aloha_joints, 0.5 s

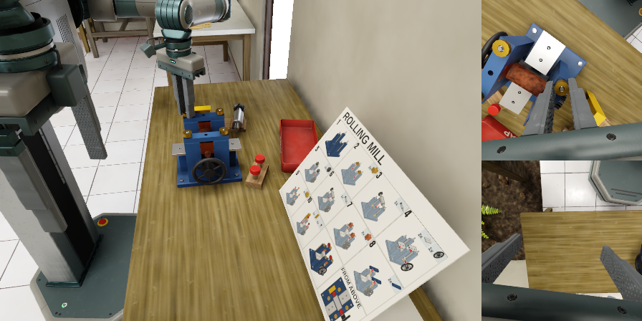R joints 11 108 6 125 -65 94 -145, 368 -477 1139, 0 0 -100, 0 100 0, 128. L joints 85 16 -82 124 90 -99 160, 425 -3 981, 0 0 -100, -80 60 0, 22. Torso joints 708. Base. Camera 593 -789 1424, -1 79 -62, 100 2 0
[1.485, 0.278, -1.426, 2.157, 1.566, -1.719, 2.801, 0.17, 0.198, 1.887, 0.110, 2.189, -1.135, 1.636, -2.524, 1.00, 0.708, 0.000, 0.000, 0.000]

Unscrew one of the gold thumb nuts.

[1.486, 0.278, -1.426, 2.159, 1.566, -1.720, 1.990, 0.29, 0.200, 1.887, 0.110, 2.190, -1.135, 1.637, -2.523, 1.00, 0.708, 0.000, 0.000, 0.000]
